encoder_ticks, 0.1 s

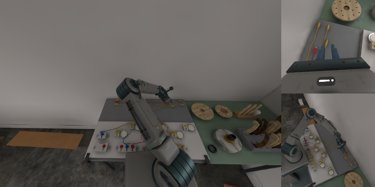R joints -36 63 -57 107 20 22 59, 579 -186 111, 11 -66 -75, -97 -25 8, 21. Torso joints 568. Base. Camera 6 144 784, 72 -5 -69, -7 -100 0
1638,2764,1395,3260,2270,2300,2724,21,568,0,0,2048

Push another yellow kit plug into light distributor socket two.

1663,2845,1391,3224,2303,2265,2778,21,568,0,0,2048
